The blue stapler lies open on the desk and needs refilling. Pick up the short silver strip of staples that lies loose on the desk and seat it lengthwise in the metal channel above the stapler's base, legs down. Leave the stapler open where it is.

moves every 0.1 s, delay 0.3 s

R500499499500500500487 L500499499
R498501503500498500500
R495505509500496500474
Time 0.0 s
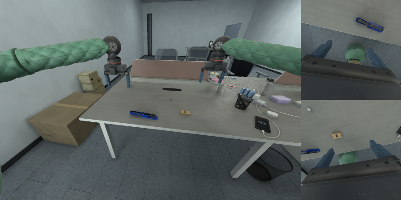C532 R598567408500600500599500484110e663529300 L452566390500600500599500485110e343529327

R491512518500493500500
R487517525500491500484
R485522530500489500500
R484526533501487500487e472512532
R483528533501485500500 L500498498
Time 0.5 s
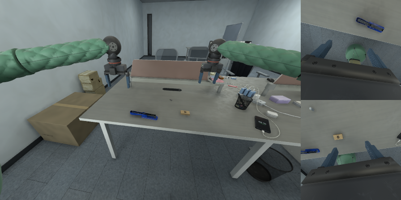C532 R595571414500600499600500492074e660531304 L452566390500600500599500484110e343529328

R483529533501483500487
R484531532501482500500
R485532532501482500487
R485533530501483500500e466519529
R485534530501483500500
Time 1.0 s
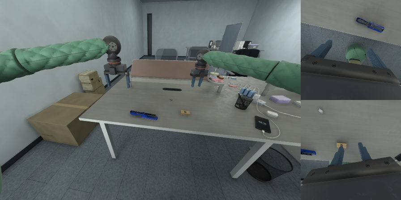C532 R586586432500600499598500519045e648537318 L452566389500600500599500485110e343529327

R486533529501483500500
R486536528501484500500
R488533525501486500500
R490529522501488500500e463521522
R492521516501490500500e469515516
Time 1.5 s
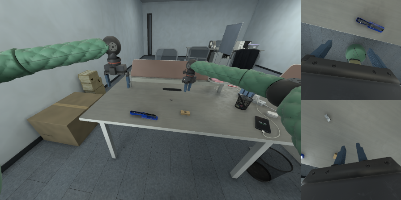C532 R578605449500600499587500550032e633546331 L452567389500600500599500485110e343529327

R495513510501492500500
R499507505
R500501501501499500500
hold
hold
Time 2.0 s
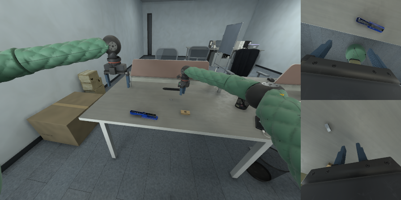C532 R574618458500600499576501565032e620554339 L452566389500600500599500485110e344528327

hold
hold
hold
R501497498
hold
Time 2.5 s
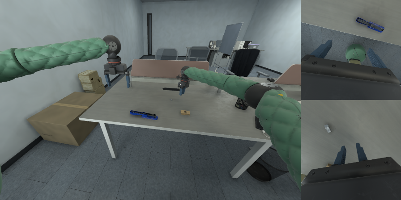C532 R573618458500600500576500565032e619554339 L452566389500600500599500485110e344528327

R501497498
R501498498
hold
hold
hold
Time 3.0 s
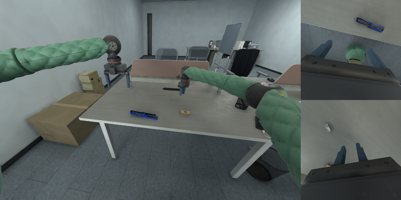C532 R573618458500600500576500565032e620554339 L452566389500600500599500484110e344528327

hold
hold
hold
hold
hold
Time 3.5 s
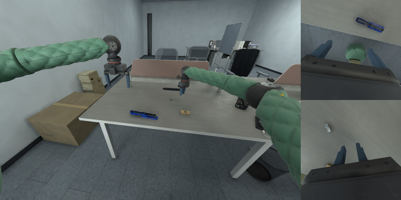C532 R574618458500600500576500565032e620554339 L452566389500600500599500484110e344528327

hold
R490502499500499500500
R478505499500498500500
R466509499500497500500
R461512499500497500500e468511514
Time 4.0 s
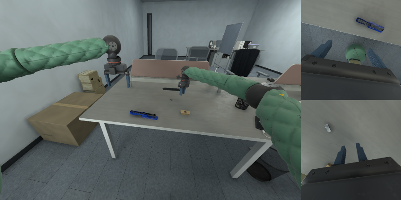C532 R574618458500600500576500565032e620554339 L452566389500600500599500484110e344528327

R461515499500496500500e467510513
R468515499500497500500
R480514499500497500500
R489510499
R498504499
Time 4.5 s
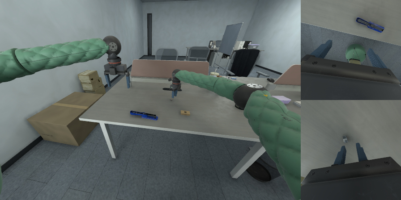C532 R555626458500600500572500570032e611557343 L452567389500600500599500484110e344529327

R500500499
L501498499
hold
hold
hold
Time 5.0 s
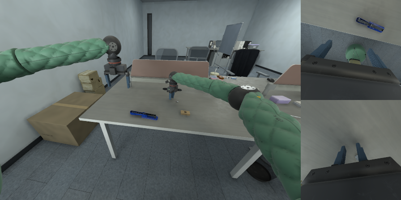C532 R550630459500600500570500571032e606560345 L452566389500600500599500485110e344528327

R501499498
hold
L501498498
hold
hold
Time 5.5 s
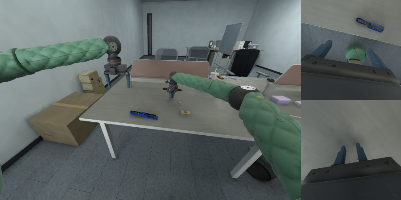C532 R550630458500600500570500571032e607560345 L453566389500600500599500484110e344528327

R507494495501499500500
R515490490501498500500
R524490485500497501500
R528494482500496501500
R528500482500496500500e520503491 L501498499
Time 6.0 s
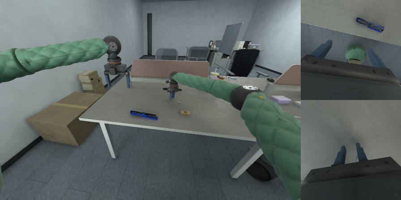C532 R552629457500600501569499572032e608560344 L453567389500600500599500485110e344528327

R525504484499496500500e515503492
R518505488499496500500
R511504492
R505502495500499500500
hold
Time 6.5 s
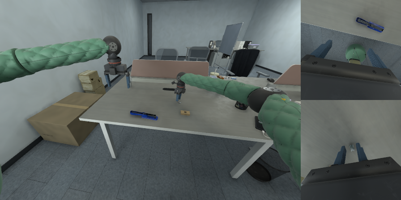C532 R565629449500600500564500577032e623559337 L452567389500600500599500485110e344529327

hold
hold
R501499499
hold
hold
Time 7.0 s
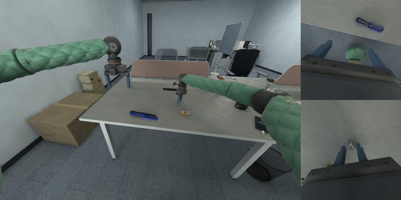C532 R567630448500600500563500578032e626559336 L452567389500600500599500484110e344529327

hold
hold
R500501498500498500496
R500505498500496500500
R501507498
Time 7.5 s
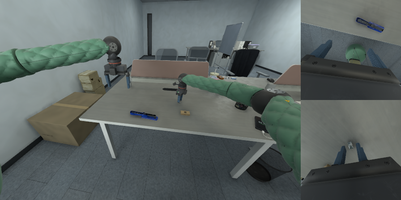C532 R567630448500600500563500578032e626559336 L452567389500600500599500485110e344529327

R501506498500499500496
R501503498
R500501499
R500499499501500500496
hold
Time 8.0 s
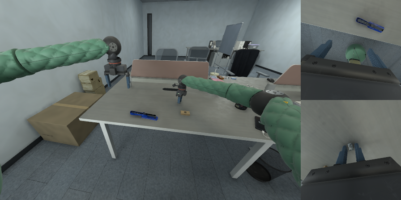C532 R567633448500600500560500580024e626561336 L452567389500600500599500485110e344529327

R501499499500500500496
R501499499
R501499499500500500496
R501498499
R501498499500500500497
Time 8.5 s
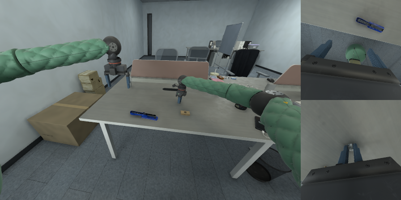C532 R567634448500600500560500580016e626561336 L452567389500600500599500485110e344529327

hold
R500498498500500500497
hold
hold
hold
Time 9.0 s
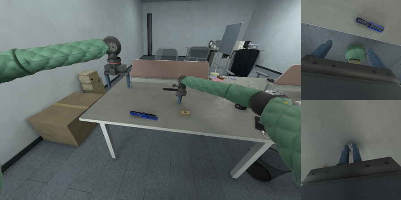C532 R567634448500600500560500580012e626561336 L452567389500600500599500485110e344529327

R501490499
R499481498
R495470495500499501500
R488464489499497501500e495487503 Le504502504
R477466480498496502500e494487504
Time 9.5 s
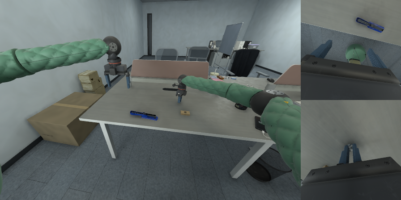C532 R567631447500600500560500580012e626561336 L452567389500600500599500485110e344529327

R466474472497496502500e494493503
R461484467497495502500e494498503
R458492466497494502500e491501505
R458496466496493502500
R457498464495492503500
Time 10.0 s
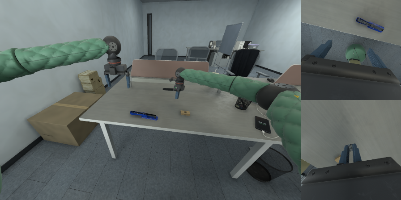C532 R555616438498600497555504583012e628553335 L452566389500600500599500485110e344528327

R457500464495492503500
R457501465495492503500e484508509
R457503464495492502500e480507511
R459504465495493502500e481508510
R457506464495493502500
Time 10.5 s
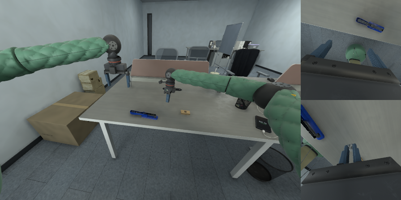C532 R534614422495599490544511589012e626552336 L452565389500600500599500484110e344528327

R459504466496494502500
R465510470496494501500
R471509475497495501500
R482508484498496501500
R492507491498497501500e490509504
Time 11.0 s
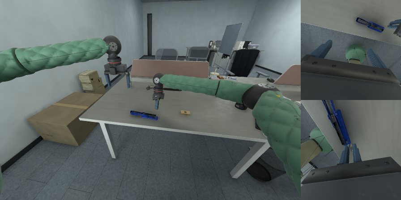C532 R509619401494598481530520593012e618556340 L453566389500600500599500485110e344528327

R498504496e493505503 Le502505504
hold
hold
hold
hold
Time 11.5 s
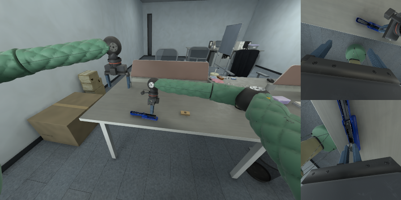C532 R502623396494597477525524594012e613559343 L453567389500600500599500485110e344528327

hold
R500499499
hold
hold
R501498499
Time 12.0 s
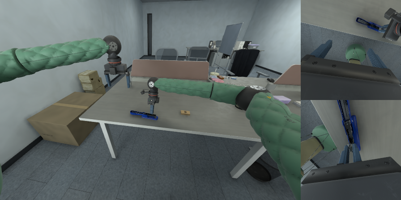C532 R502623396494597477525524594012e613559342 L453566389500600500599500485110e344529327

hold
hold
hold
R501502499
R501506499
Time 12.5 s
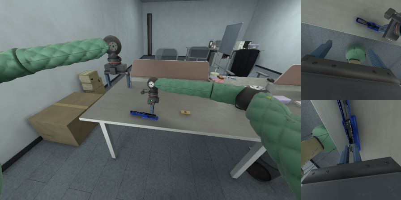C532 R502623396494597477525524594012e613559342 L453566389500600500599500484110e344529327

R501506499
R500504499
R501502500
R501500501501501500500
R501499501507501499500
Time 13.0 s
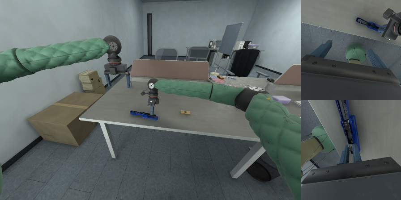C532 R502625396494597477525524594012e613560342 L453566389500600500599500485110e344529327

R501499500513500497500
R501500499515500496500
R500500499514500496500e500491500
R501500499509500498500
R501499499504500499500 L501499499
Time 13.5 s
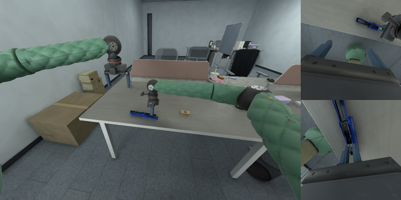C532 R502626396496599486526514596012e614559342 L453566389500600500599500485110e344529327

hold
hold
R500499499500500500510
hold
hold
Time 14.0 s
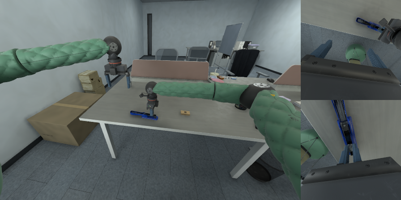C532 R502627397500600500526500596012e615556342 L453567389500600500599500484110e344529328

hold
R501497499500500501508
R501492499
R501486498500500500515
R502477498
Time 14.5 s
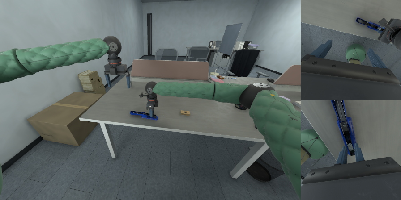C532 R502627396500600500526500596030e615556342 L453567389500600500599500484110e344529327

R504469498500500500515
R507463498e502483498
R508462497
R507468497
R506477498
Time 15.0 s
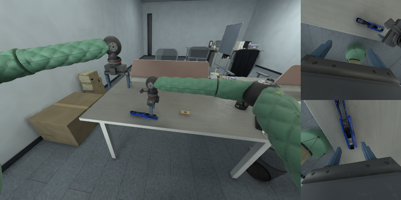C532 R503616396500600500526500596060e617552341 L453567389500600500599500485110e344529327

R504488499
hold
hold
hold
hold
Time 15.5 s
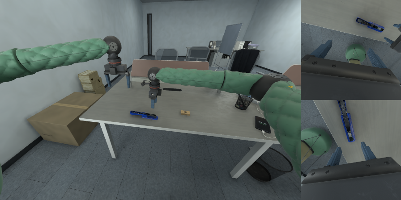C532 R506604396500600500526500596060e619544339 L453566389500600500599500484110e344529328

hold
hold
hold
hold
hold
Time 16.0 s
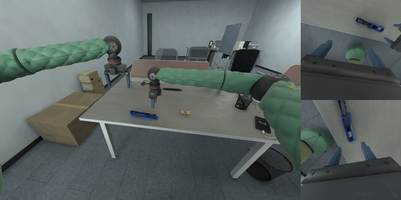C532 R506604396500600500526500596060e619544339 L453566389500600500599500484110e344529328

hold
hold
hold
hold
hold
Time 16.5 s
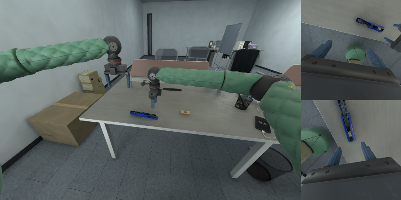C532 R506604396500600500526500596060e619544339 L453566389500600500599500485110e344529328

hold
hold
hold
hold
hold
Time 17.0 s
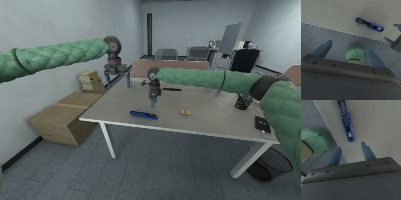C532 R506604396500600500526500596060e619544339 L453566389500600500599500484110e344529328

done
